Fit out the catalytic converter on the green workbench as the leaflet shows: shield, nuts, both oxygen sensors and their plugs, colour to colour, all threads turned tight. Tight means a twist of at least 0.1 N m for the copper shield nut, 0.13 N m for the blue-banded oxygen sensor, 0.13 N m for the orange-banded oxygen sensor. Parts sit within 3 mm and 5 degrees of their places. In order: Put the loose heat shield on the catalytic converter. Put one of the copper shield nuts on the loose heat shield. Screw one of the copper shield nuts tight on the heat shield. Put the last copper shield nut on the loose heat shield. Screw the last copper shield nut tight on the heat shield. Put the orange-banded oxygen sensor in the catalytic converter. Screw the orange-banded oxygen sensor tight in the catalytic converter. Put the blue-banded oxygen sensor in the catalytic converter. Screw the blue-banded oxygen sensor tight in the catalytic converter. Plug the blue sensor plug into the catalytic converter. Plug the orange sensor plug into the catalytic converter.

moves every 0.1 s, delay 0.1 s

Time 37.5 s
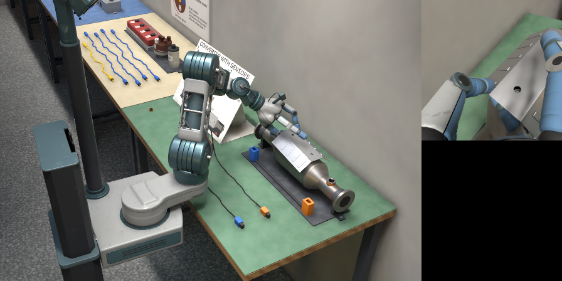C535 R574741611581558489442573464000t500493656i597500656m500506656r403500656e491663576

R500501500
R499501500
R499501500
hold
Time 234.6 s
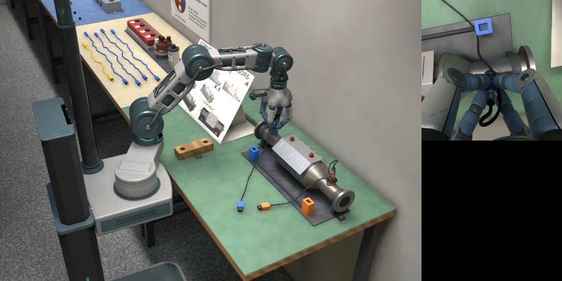C535 R557745627500600500561500579013t500484657i516500658m500515657r483500657e487675611

R500499499500553500500
R500499499500554500500
R500499499500553500500
R499499499500553500500
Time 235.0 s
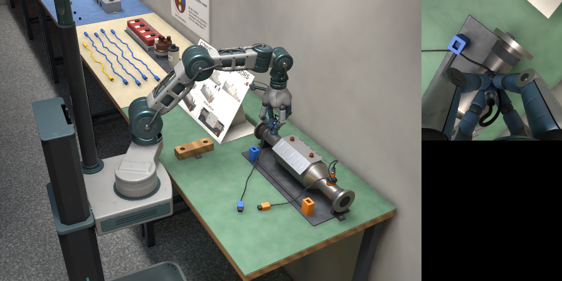C535 R558745627500600500599500514013t500484657i516500658m500515657r483500657e487676612

R499499499500553500500e500504501
R499499499500553500500
R499499499500553500500
R499499499500553501500
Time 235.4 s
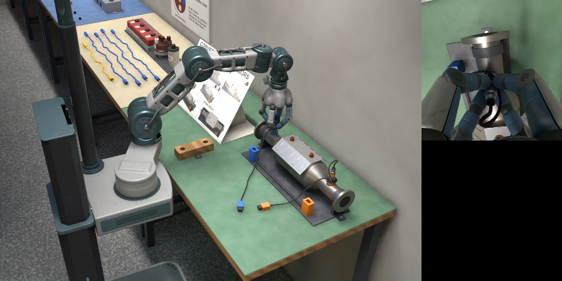C535 R558745627500600500581500441013t500484657i516500658m500515657r483500657e487677612

R499499499500553501500
R498499500500553500500
R498499500500553500500e498502500
R498499500500553500500
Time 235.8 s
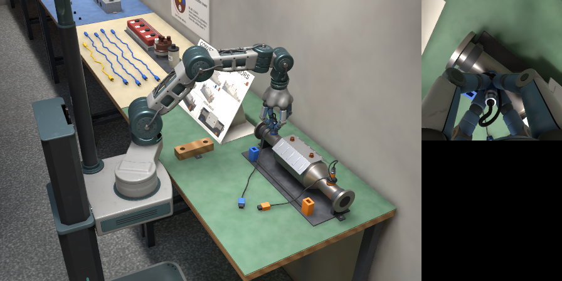C535 R558745627500600500517500401013t500484657i516500658m500515657r483500657e487677612

R498499500500553500500
R498499500500553500500
R499499501500549501500e501504501
R499499501500531501500
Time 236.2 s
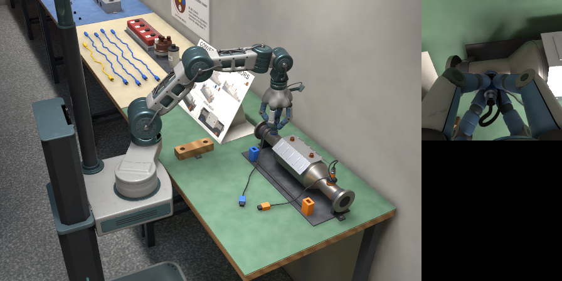C535 R558746626500600500444500417013t500484657i516500658m500515657r483500657e487678612

R499499501500512500500
hold
hold
hold
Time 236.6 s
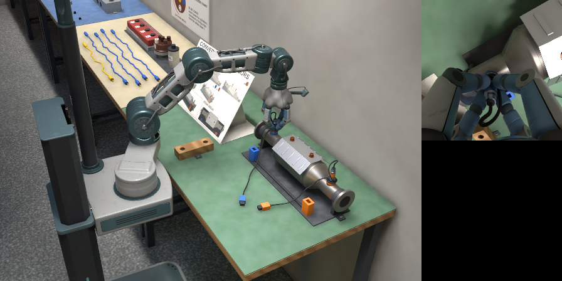C535 R558746626500600500429500430013t500484657i516500658m500515657r483500657e487678612

Rt500504498i492500495m500493496r507500496
Rt500498500i501500498m500502499r500500499
Rt500493501i507500500m500507501r494500501
Rt500493501i507500500m500508501r494500501
Rt500494501i507500500m500507501r494500501
Rt500498500i503500500m500503500r497500500
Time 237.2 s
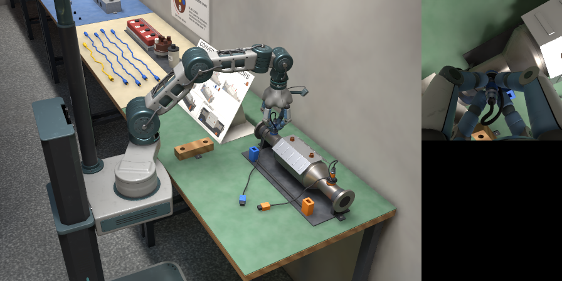C535 R557745627500600500429500429025t500477657i522500657m500522658r478500658e487678612

Rr499500500
R500500500500499500500
R500500500500492500500
R500500500500482500500
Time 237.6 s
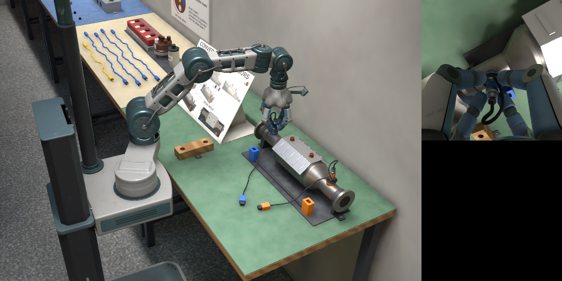C535 R558745627500600500431500428028t500476657i524500657m500523657r476500658e487678612

R500500500500466500500
R500500500500452500500
R500500499500445500500
R500500499500444500500e500501500
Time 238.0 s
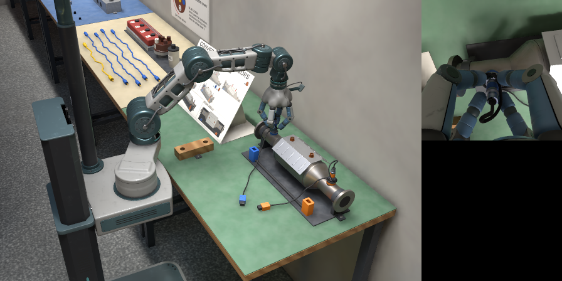C535 R558745627500600500478500402028t500476657i524500657m500523657r476500658e487677612

R500500500500444500500
R499500500500443500500
R500500500500443500500
R500500500500443500500e500500500
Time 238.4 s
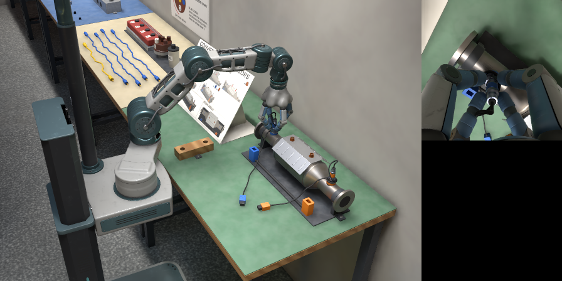C535 R557745627500600500557500418028t500476657i524500657m500523657r476500658e487677612

R500500500500444500500
R500500500500444500500
R501500500500443500500
R500500500500443500500e500500500
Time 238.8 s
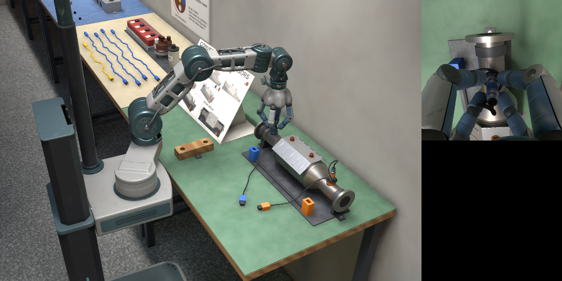C535 R557745627500600500599500485028t500476657i524500657m500523657r476500658e487676612

R500500500500443500500
R500500500500444500500
R500500500500444500500
R500500500500443500500
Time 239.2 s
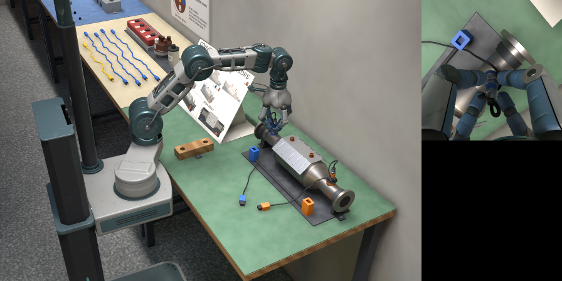C535 R558746627500600501578500563028t500476657i524500657m500523657r476500658e487675611

R499499500500443500500e501502501
R500500500499447500500
R500500500499467500500
R500500500500487500500
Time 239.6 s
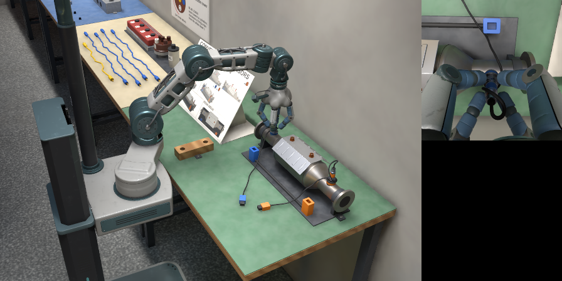C535 R557745627500600500512500599028t500476657i524500657m500523657r476500658e487676612

hold
Rt500505500i495500500m500495500r505500500
R500500500
Rt500505500i495500500m500495500r505500500
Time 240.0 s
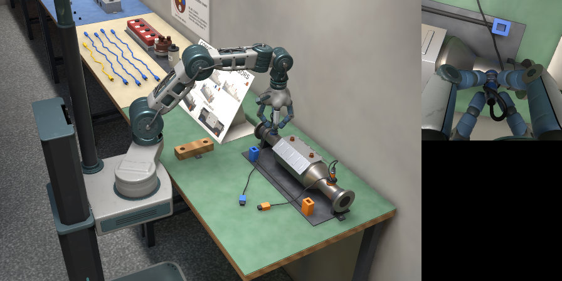C535 R557745627500600500507500600024t500478657i522500657m500522657r478500658e487676612

Rt500505500i495500500m500495500r506500500
Rt500505500i495500500m500495500r505500500
Rt500506500i495500500m500495500r506500500
Rt500501499i495500500m500500499r500500499
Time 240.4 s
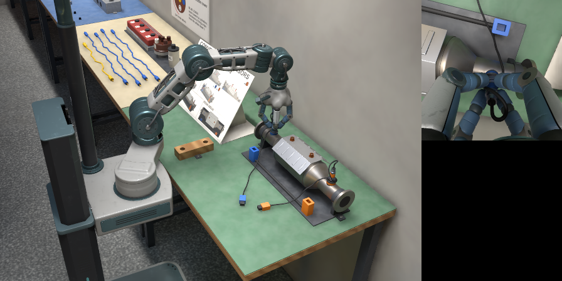C535 R557745627500600500507500600016t500482658i517500658m500517658r483500658e487676611

Rt500505498i496500499m500495498r506500498
Rt500508496i491500496m500489495r511500495
Rt500510496i490500495m500488495r513500495
R500500500500504500500t500510496i489500494m500487495r513500494
R500500500500522500500t500510495i488500493m500487493r514500493
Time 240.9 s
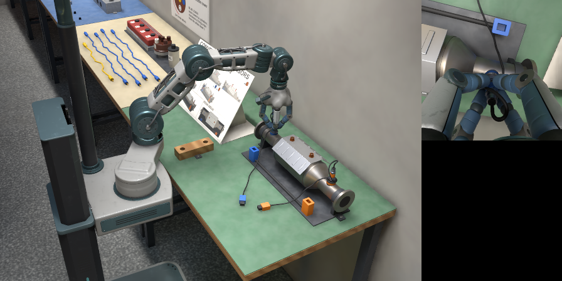C535 R558745627500600500509500600014t500483658i515500658m500516658r484500658e487676611

R500500501500541500500t500509496i489500494m500488494r513500494
R500500501500550500500i490500495r512500494
R500500500500552500500i489500494m500487494r513500493
R500500500500553500500t500510495i487500493m500486493r514500492e499505501
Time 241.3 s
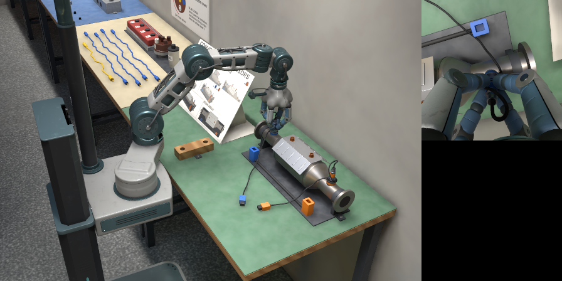C535 R557745627500600500568500573013t500484658i515500658m500516658r484500658e487675611

R500500500500553500500t500511495r515500492
R500500500500553500500
R500500500500553501500
R500500500500553501500
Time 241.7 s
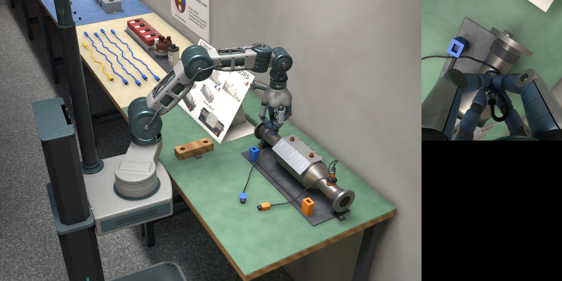C535 R557745627500600500600500505013t500484658i515500658m500516658r484500658e487676612

R500500500500553500500
R500500500500553500500e499502500
R500500500500553500500
R500500500500553500500
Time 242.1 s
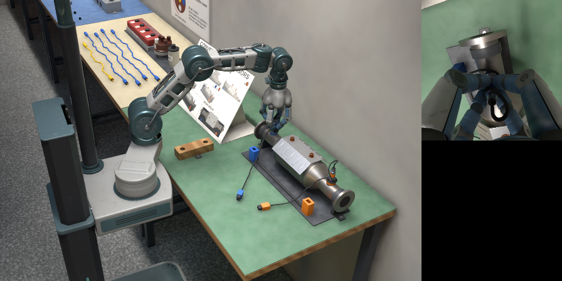C535 R558746627500600500575500434013t500484658i515500658m500516658r484500658e487677612

R500500500500553500500
R500500500500553500500e500502500
R500500500501553500500
R499499499501553500500
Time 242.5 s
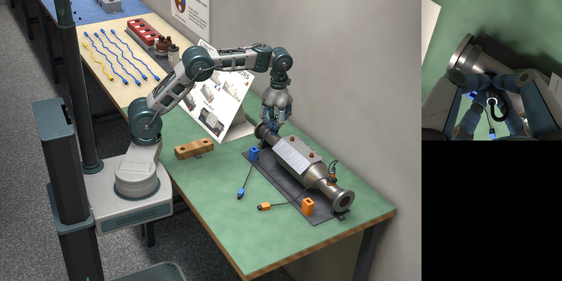C535 R558746627500600500508500400013t500484658i515500658m500516658r484500658e487677612

R499499499500553500500e498502500
R499500500500553500500
R499499500500550500500
R499499500500532500500
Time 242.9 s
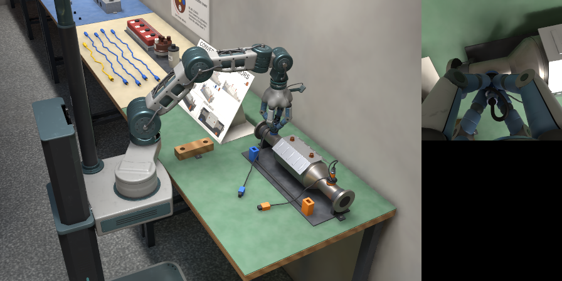C535 R558746627500600500438500422013t500484658i516500658m500516658r485500658e487678612

hold
R499499500500502500500t500509496i488500494m500487494r513500494
Rt500510495i487500493m500486493r514500493
hold
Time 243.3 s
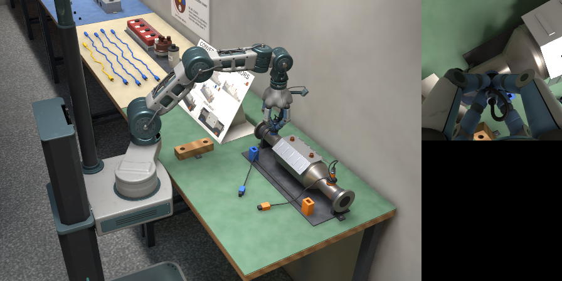C535 R558746627500600500429500429013t500484658i516500658m500516658r485500658e487678612

Rt500509496i488500494m500487494r512500494
Rt500502498i496500497m500495497r504500497
Rt500495499i505500499m500504499r495500499
Rt500493499i508500499m500507499r492500499
Rt500493500i508500500m500508500r492500500
Ri505500500
Rt500499500m500502500r498500500
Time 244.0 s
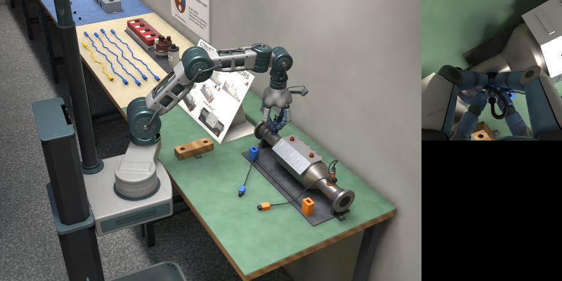C535 R557745627500600500429500429027t500477657i523500657m500522657r477500657e487678612

hold
R500501499500496500500
R500501499500488500500
R500501500500475500500
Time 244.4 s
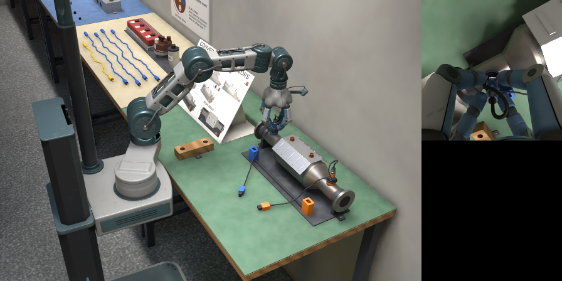C535 R557746627500600500433500426028t500476657i524500657m500523657r477500657e487678612

R500500500500458500500e500503501
R500500500500448500500i499500500
R500500500500444500500
R501500500500443500500
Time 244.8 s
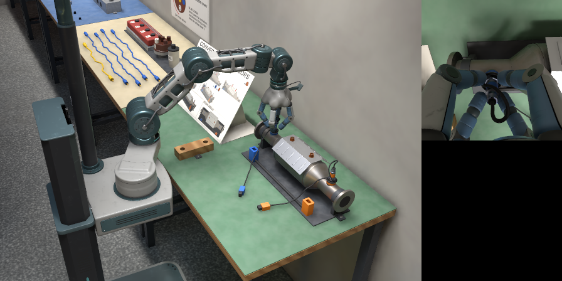C535 R557746627500600500488500401028t500476657i524500657m500523657r477500657e487678612

R501500500500443500500e501500500
R499500500500443500500
R499500500500443500500
R500500500500444500500
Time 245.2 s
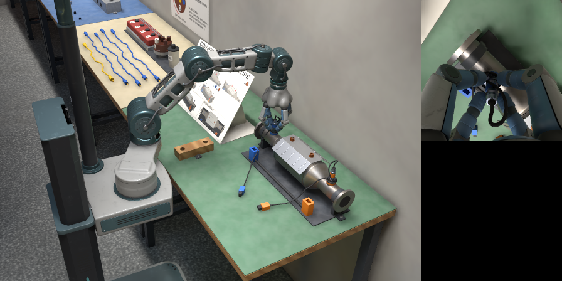C535 R557746627500600500565500424028t500476657i523500657m500523657r477500657e487677612

R501500500500444500500e501501500
R500500499500444501500
R500500500500443500500
R501500500500443500500
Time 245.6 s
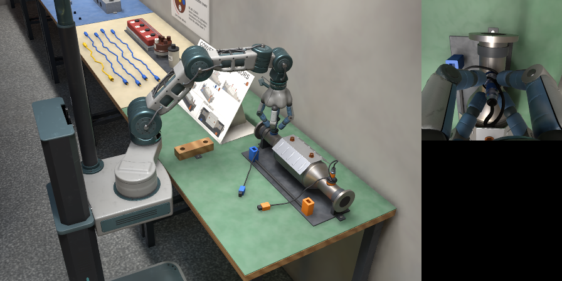C535 R557746627500600500600500496028t500476657i523500657m500523657r477500657e487676612

R500500500500443500500e500500500
R499500500500444500500
R499500500500444500500
R500500500500444500500
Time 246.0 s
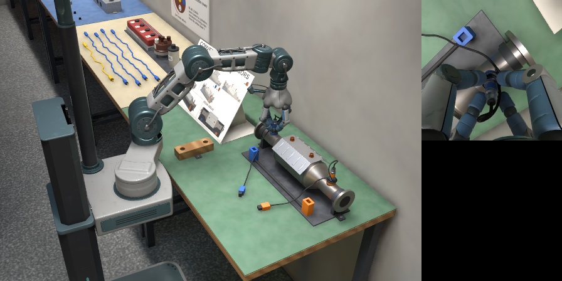C535 R557746627500600501571500570028t500476657i523500657m500523657r477500657e487676611

R501500500500443500500
R500499500500455500500
R500499500500478500500e500502501
R500500500499494500500
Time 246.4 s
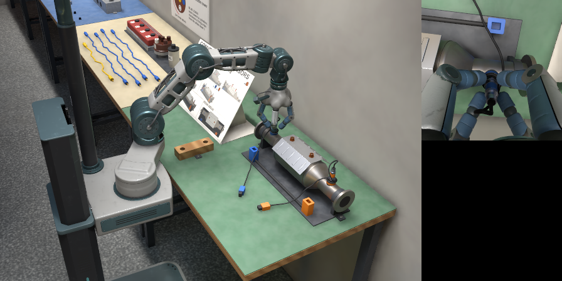C535 R557746627500600501509499600028t500476657i523500657m500523657r477500657e487675611

hold
Rt500504500i496500500m500496500r504500500
hold
Rt500504500m500496500
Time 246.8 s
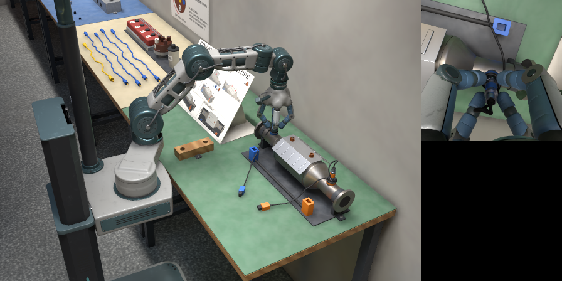C535 R558746627500600500507500600025t500478657i522500657m500522657r478500657e487676612

Rt500504500i496500500m500495500r504500500
Rt500504500i496500500m500495500r504500500
Rt500504500m500495499r504500500
Rt500499500i496500500m500498499r502500500
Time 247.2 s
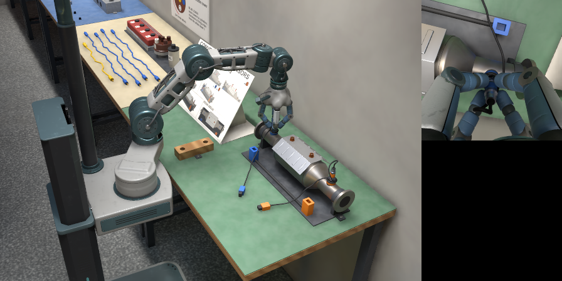C535 R557746627500600500507500600019t500482658i517500657m500520658r482500658e487676612

Ri496500501r499500500
Rt500502499i499500499m500496498r502500499
Rt500515494i482500490m500478489r520500490
Rt500524487i469500478m500465478r533500479
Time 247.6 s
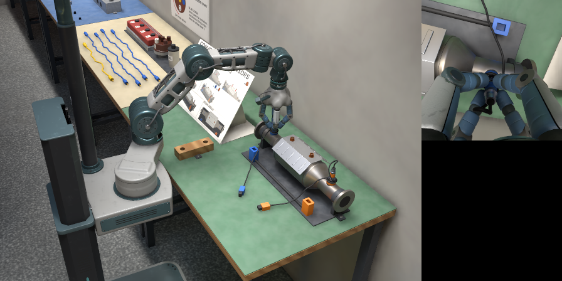C535 R557746627500600500507500600017t500483657i515500657m500519658r483500657e487676612

Rt500525485i466500475m500462474r536500475
R500500499500512500500m500462474
R500500499500532500500t500527482i464500471m500459469r539500470
R501499499500547500500t500529480i461500467m500456465r542500466
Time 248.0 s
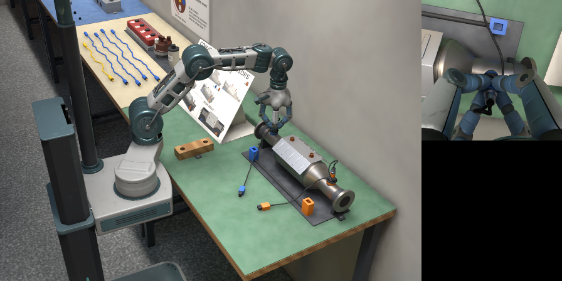C535 R557746627500600500527500596014t500485657i513500656m500517657r484500657e487676612

R500499499500553500500t500530479i460500465m500455463r544500464
R500499499500554500500e499504500
R500499499500554500500r544500463
R500499498500554500500
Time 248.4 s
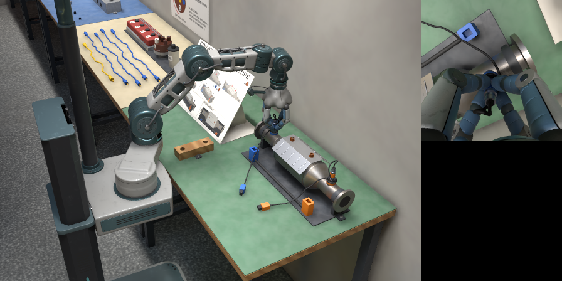C535 R558746627500600500586500551013t500485657i513500656m500516657r484500657e487677612

R499499498500554500500
R499499498500554500500
R499499498500553501500
R499499499501553501500
